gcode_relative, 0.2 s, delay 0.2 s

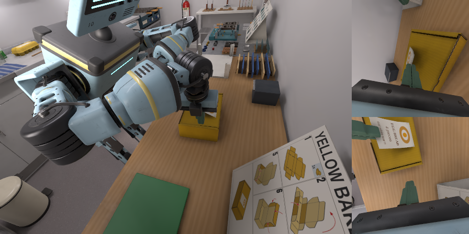R 560 -163 157, 6 20 -98, 100 4 7, 0. L 498 -23 136, 80 5 -59, -59 -4 -80, 0. Base. Camera 645 -554 533, -31 68 -67, 94 33 -9

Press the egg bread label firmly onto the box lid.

T1 G91 G1 X3.5 Y39.1 Z-13.1 A-1.6 B0.7 C0.0 S0.0
T2 G91 G1 X-5.3 Y-0.5 Z-14.7 A0.2 B-2.8 C0.0 S0.0
